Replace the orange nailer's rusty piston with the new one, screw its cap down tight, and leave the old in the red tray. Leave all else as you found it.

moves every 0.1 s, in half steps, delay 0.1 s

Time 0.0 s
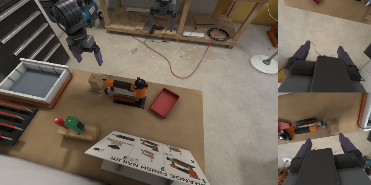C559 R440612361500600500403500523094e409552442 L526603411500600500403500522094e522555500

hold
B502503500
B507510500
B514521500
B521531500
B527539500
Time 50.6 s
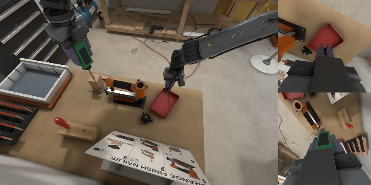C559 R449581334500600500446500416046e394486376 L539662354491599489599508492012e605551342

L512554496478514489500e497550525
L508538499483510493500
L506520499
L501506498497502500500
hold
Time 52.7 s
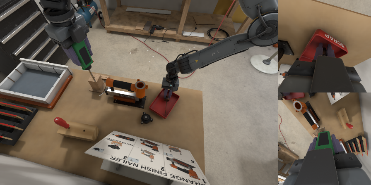C559 R449581334500600500446500416046e393486376 L541685354495596474598500481030e602566348

hold
L500486500
L500460500
L489436505500502500500
L468426517497504500500
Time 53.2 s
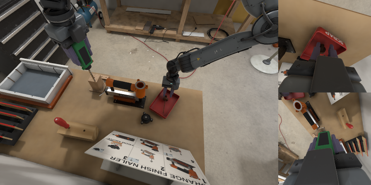C559 R449581334500600500446500416046e393486376 L540677355494597475598500480030e605562348

L442436530494510501500
L418460543492514501500
L407478549490514503500
L403484551490514503500
L403486547492514501500
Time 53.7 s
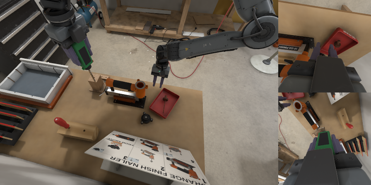C559 R449581334500600500446500416046e394486376 L519666367489594468595501469030e593571348

L400490542493512503500
L396496536493510503500
L395500531493510503500
L394502528496508502500
L395504524496506502500
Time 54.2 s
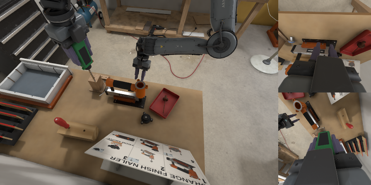C559 R449581334500600500446500416046e394486376 L488665377484592464591500459030e572587357

L396506522497506500500
L396506519497504500500
L401512516496504502500
L408518506
L423522492499502502500
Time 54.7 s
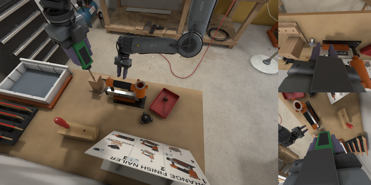C559 R449581334500600500446500416046e394486376 L461669381482591462590500456030e546591365

L436528487
L447530482500502500500
L455528480
L469518485
L487508494
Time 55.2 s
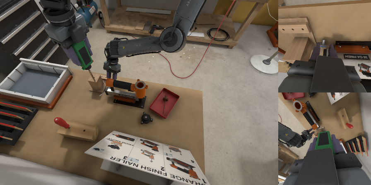C559 R449581334500600500446500416046e394486376 L449676377482591462589499455030e532588367

hold
hold
hold
L499522494504498498500
L497542490507496497500
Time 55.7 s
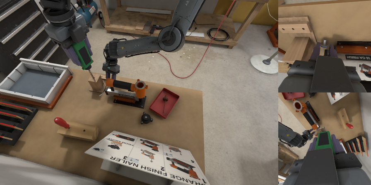C559 R449581334500600500446500416046e393486376 L449678377482591463590499455030e531588367

L494540491506498499500
L494528491
L497524490
L497522490
L496512495
